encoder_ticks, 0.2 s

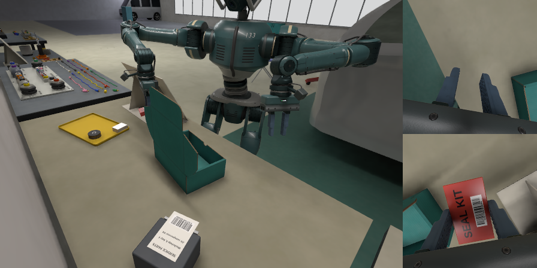R joints 105 65 -114 115 -89 76 -84, 416 -289 169, 4 3 -100, -74 -67 -5, 54. L joints 101 51 -103 108 -99 83 -95, 482 244 203, 20 12 -97, 46 -89 -2, 32. Torso joints 428. Base. Camera 1157 215 554, -81 -28 -51, -35 94 3
3248,2784,756,3351,1040,2909,1096,54,3193,2624,875,3280,922,2991,971,32,428,0,0,2048

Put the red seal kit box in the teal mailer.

3228,2686,764,3355,1026,2885,1173,51,3192,2625,874,3280,922,2990,970,32,429,0,0,2048
